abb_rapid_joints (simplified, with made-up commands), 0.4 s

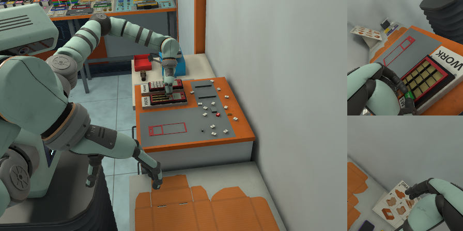R joints 27 116 28 102 149 -114 67, 364 -375 1307, 0 0 -100, 100 0 0, 81, tips 13 -10 103, 18 89 104, 3 90 105. L joints 80 96 -93 90 -58 80 68, 418 411 948, -9 -1 -100, -13 99 0, 5, tips 14 -25 91, 15 -49 92, 6 -37 58. Torso joints 241. Base. Camera 448 -695 1666, 0 80 -60, 100 -2 -4
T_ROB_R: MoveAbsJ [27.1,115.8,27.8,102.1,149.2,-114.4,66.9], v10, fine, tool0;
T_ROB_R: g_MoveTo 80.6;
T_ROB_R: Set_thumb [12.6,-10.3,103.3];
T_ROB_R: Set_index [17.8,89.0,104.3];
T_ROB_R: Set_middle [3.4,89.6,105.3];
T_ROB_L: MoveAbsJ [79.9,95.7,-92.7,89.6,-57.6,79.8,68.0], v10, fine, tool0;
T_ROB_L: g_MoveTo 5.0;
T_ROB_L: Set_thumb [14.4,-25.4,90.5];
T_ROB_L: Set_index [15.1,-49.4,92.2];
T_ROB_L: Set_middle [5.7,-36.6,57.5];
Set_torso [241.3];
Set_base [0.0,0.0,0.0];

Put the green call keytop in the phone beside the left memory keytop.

T_ROB_R: MoveAbsJ [27.1,115.8,27.8,102.1,149.3,-114.3,66.9], v10, fine, tool0;
T_ROB_L: MoveAbsJ [79.9,95.7,-92.7,89.5,-57.6,79.8,68.0], v10, fine, tool0;
T_ROB_L: g_MoveTo 3.1;
T_ROB_L: Set_thumb [14.9,-25.9,90.0];
T_ROB_L: Set_index [15.1,-47.9,91.7];
T_ROB_L: Set_middle [5.7,-36.6,57.4];
Set_base [0.0,-0.2,0.0];
